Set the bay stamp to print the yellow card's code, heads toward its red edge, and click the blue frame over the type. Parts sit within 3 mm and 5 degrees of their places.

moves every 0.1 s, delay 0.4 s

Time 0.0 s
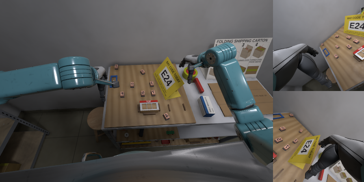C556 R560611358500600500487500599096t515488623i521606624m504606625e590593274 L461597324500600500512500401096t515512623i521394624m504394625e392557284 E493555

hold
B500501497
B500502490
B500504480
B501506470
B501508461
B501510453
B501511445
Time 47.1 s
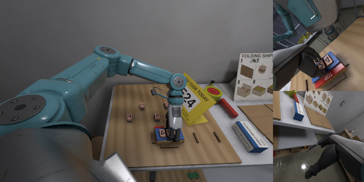C541 R629615239500600500575500566096t515488623i521606624m504606625e581597165 L532616317500600500495500600030t515475623i521431625m504430624e467547348 E549541

L499507500t501489498i499508499m500503500
L500509500t501493499i500505499m500501500
L500512500t500497500i500502500m500499501
L499514500t500502501i500499501
L499515500
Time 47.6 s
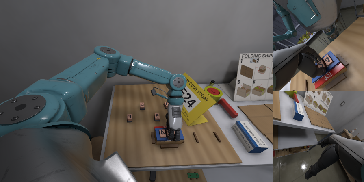C541 R629615239500600500575500566096t515488623i521606624m504606625e581597165 L532616317501600500495500600029t515475624i521432625m504431624e467548348 E549541

L499516501m500499500
L499517501
hold
hold
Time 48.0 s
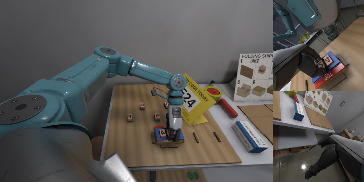C541 R630615240500600500575500566096t515488623i521606624m504606625e581597165 L532616317501600500495500600031t516477624i521433625m504431625e468548348 E549541

L498511502i500499500
L498506503i500499500
L499503502499500500500t500501500m500499500
L499501501t500503500i500499500m500498500
L499500501t500504500i500499500m500497500
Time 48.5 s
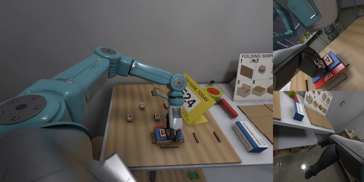C541 R629616240500600500575500566096t515488623i521606624m504606625e581597165 L532616317500600500495500600032t516477624i521432625m504429625e468548348 E549541

Lt500504500i500498500m500497500
Lt500509500i500490500m500492500
Lt500512500i500485500m500488500
Lt500509500i500488500
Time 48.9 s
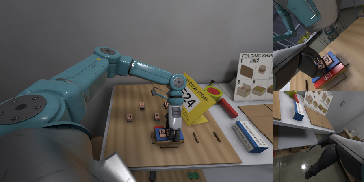C541 R629615239500600500575500566096t515488623i521606624m504606625e581597165 L532616317500600500495500600035t516479624i521430625m504428625e467548348 E549541

L500501500
L500504500
L500506500
L500507500
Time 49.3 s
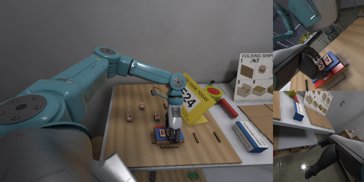C541 R629615239500600500575500566096t515488623i521606624m504606625e581597165 L532616317500600499495501600059t515490624i521417625m504416625e467548348 E549541

L500506500
hold
Lt499500500
hold
